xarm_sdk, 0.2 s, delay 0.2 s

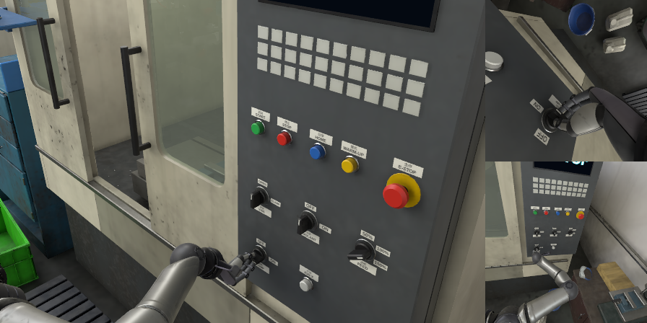R 578 -300 1060, 100 0 0, 0 7 -100, 9, tips 13 28 105, 18 50 105, 3 50 106, -11 48 102. Camera -40 -894 1777, 62 63 -47, 71 -70 0
arm.set_servo_cartesian([578.4, -300.0, 1060.0, -89.8, 4.0, -89.8])
arm.set_gripper_position(97)
arm.move_thumb(12.5, 28.5, 104.6)
arm.move_index(17.8, 50.1, 105.3)
arm.move_middle(3.2, 50.5, 105.6)
arm.move_ring(-10.6, 47.9, 102.3)

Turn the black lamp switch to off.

arm.set_servo_cartesian([580.1, -300.4, 1060.4, -89.9, -2.5, -89.8])
arm.set_gripper_position(0)
arm.move_thumb(16.5, 57.1, 90.7)
arm.move_index(17.0, 33.5, 98.3)
arm.move_middle(4.2, 41.0, 101.4)
arm.move_ring(-10.5, 44.3, 102.2)
